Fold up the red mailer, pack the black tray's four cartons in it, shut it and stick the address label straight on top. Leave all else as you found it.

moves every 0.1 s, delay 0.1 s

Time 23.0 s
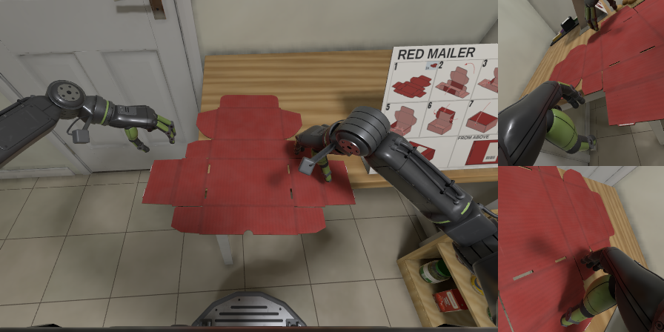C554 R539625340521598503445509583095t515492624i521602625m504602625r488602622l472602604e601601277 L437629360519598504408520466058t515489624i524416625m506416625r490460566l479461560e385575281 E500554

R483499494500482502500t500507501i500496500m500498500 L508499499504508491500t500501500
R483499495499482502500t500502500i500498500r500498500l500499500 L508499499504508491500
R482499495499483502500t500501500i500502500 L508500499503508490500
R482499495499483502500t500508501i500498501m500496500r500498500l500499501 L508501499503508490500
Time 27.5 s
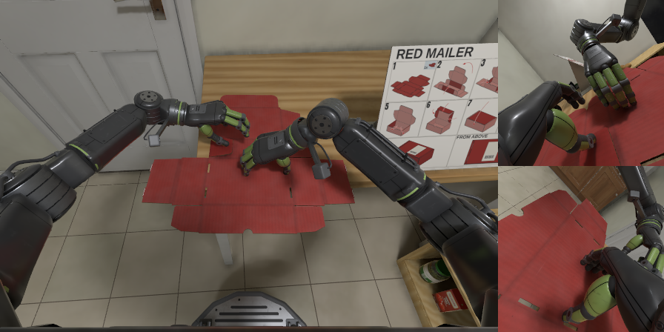C554 R511631338499599514400499500085t515496625i521599625m504594625r488596622l472597606e590601288 L489622361561579499421561498055t516488624i524417625m506417625r490460566l479461560e412590298 E500554

Rt500509500m498507501 L478483506489501508500t499500500
Ri501489501m498508501 L480492506490501511500
Rm497508501 L483499504492502512500t500495500i500502500m500502500r500500499l500500499
Rt500509501i502488501 L487502503494503513500t500490499i500505500m500504499r500500497l500500497
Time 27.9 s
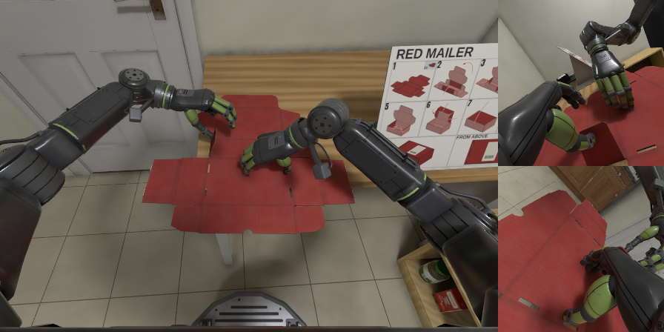C554 R511631338499599514400499500085t515497624i521598625m504594625r488596622l472597606e590601288 L480616362551585486414550491054t515487624i523418625m506418625r490460566l479461560e410581301 E500554

Ri502488502m497509501 L489504503495503513500t501486498i500507499m500507499l501500497
Rt500510501 L491504502495503512500t500498500i500505500m500505500r500500501l500500501
Ri501487502 L494505502496503512500i500504500m500504501
Rt499510502m499505501 L497505502497503511500t499501501i500500501m500500501l500500502
